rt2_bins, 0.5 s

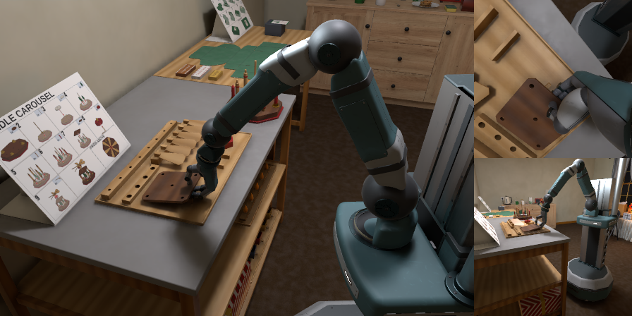R 532 -237 801, 78 -27 -56, -55 12 -82, 4, tips 18 42 105, 21 61 126, 5 60 125. Base. Camera 405 637 1486, -2 -83 -56, -100 2 -1

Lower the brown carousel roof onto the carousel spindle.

0 130 127 128 127 124 128 255 128 128 128 128 128 128 128 114 120 128 128 128
